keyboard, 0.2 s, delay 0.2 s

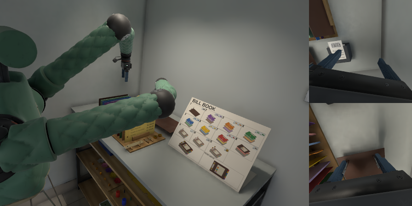R 81 540 1196, 0 100 0, 76 0 65, 85. L -189 376 1434, 0 100 0, -33 0 94, 110. Base. Camera 605, 4 36 93, 99 -10 0

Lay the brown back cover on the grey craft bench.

R> a1 r44 w1 x10
